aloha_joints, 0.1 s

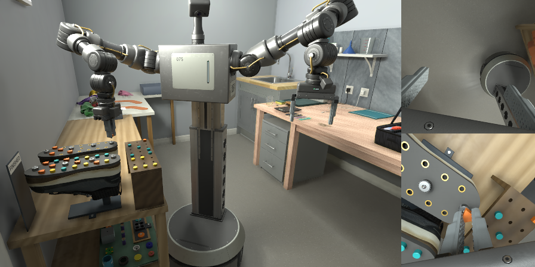R joints 113 33 -121 118 -65 9 -96, 468 -239 229, 0 1 -100, -100 3 0, 12. L joints -12 122 5 120 -66 23 130, 367 516 328, 0 0 -100, 0 -100 0, 110. Torso joints 802. Base. Camera 1236 421 569, -89 -31 -34, -33 95 -1
[-0.205, 2.134, 0.091, 2.093, -1.156, 0.400, 2.264, 1.00, 1.975, 0.569, -2.106, 2.062, -1.138, 0.161, -1.674, 0.11, 0.802, 0.000, 0.000, 0.000]

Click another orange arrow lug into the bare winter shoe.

[-0.206, 2.133, 0.091, 2.093, -1.155, 0.399, 2.263, 1.00, 1.992, 0.607, -2.202, 1.870, -1.111, 0.217, -2.324, 0.00, 0.803, 0.000, 0.000, 0.000]
